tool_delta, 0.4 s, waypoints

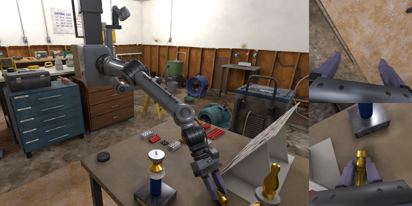R 224 489 470, 38 76 -53, -86 7 -51, 28. L 37 599 1732, 1 100 0, -31 0 -95, 94. Base. Camera 1323, 1 34 94, 100 -1 0

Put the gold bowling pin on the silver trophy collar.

R523513459491498472472 L501500500 B500500500
